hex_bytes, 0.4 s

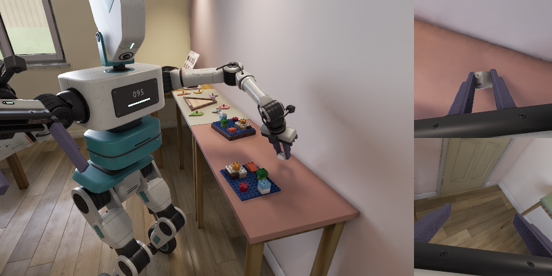R -280 236 339, 66 56 -49, -38 -31 -87, 128. L 320 499 852, 37 86 34, 69 0 -72, 31. Base. Camera 554, 0 44 90, 100 0 0

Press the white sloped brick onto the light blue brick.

8008008008008008000006E685E6DC6417F7B37DD5800800800
